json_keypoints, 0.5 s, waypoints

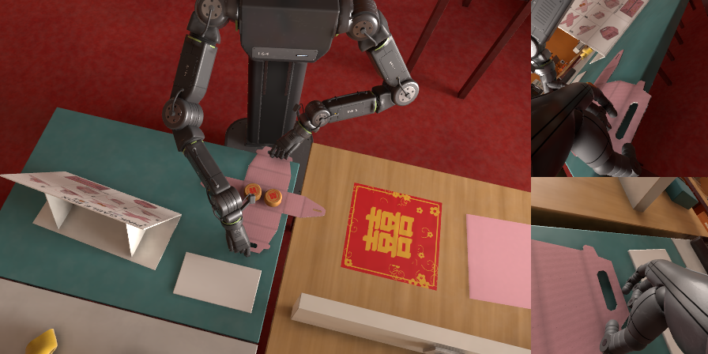R 622 -108 8, -12 -5 -99, 90 41 -13, 24, tips 13 14 91, 13 66 92, 5 36 63, -8 34 56, -18 33 50. L 296 10 0, 14 -18 -97, -61 76 -22, 25, tips 15 -13 91, 14 -64 91, 5 -37 63, -8 -34 56, -18 -33 50. Base. Camera 1036 -88 1332, -44 3 -90, -2 100 5
{"right": {"points": [636.3, -101.9, 127.1, 602.6, -116.9, 10.8, 642.3, -98.7, 5.3], "thumb": [13.1, 14.4, 90.9], "index": [13.0, 65.6, 92.2], "middle": [5.1, 36.3, 62.8], "ring": [-8.2, 34.0, 55.9], "little": [-17.6, 33.2, 49.8]}, "left": {"points": [279.0, 31.2, 117.1, 281.8, 26.9, -4.9, 309.2, -7.1, 5.2], "thumb": [14.6, -13.1, 91.0], "index": [13.6, -64.3, 91.1], "middle": [5.2, -36.6, 62.7], "ring": [-8.4, -33.7, 55.9], "little": [-17.5, -32.6, 50.3]}, "base": [0.0, 0.0, 0.000]}

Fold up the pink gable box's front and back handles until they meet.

{"right": {"points": [643.2, -103.3, 119.3, 610.8, -117.9, 2.8, 647.9, -100.7, -2.4], "index": [14.0, 58.6, 90.2], "middle": [5.1, 36.3, 62.9], "ring": [-8.3, 34.0, 56.1], "little": [-17.4, 33.2, 49.8]}, "left": {"points": [276.1, 34.0, 116.7, 280.0, 28.2, -4.9, 305.2, -3.0, 4.4], "thumb": [12.6, -17.1, 90.0], "index": [13.4, -64.7, 91.3], "middle": [5.0, -36.6, 63.0], "ring": [-8.4, -33.8, 56.4], "little": [-17.2, -32.7, 50.4]}, "base": [0.0, -0.1, 0.000]}
